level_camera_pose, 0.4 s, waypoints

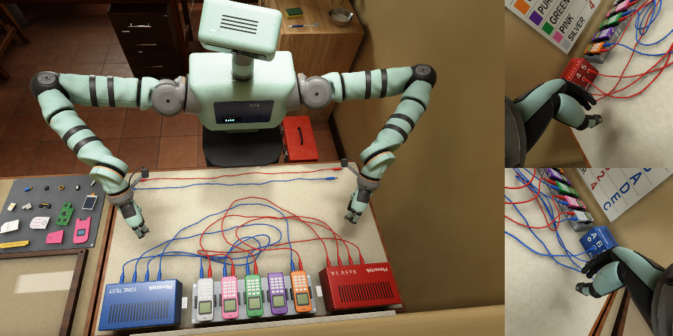R -299 798 264, 0 100 -1, 40 -1 -92, 18, tips 13 24 105, 20 54 105, 6 55 105. L 338 796 316, 1 100 -2, 25 1 97, 18, tips 13 -24 104, 20 -55 105, 5 -55 105. Base. Camera 892, 3 86 51, 100 -4 0
R425699316500600499540499408018t500500500i500500500m500500500 L585699329501600498525501597018t500500500i500500500m500500500 B500500500

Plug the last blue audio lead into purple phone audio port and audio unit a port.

R404701319500600501513501401018 L585701334500600500498500600019
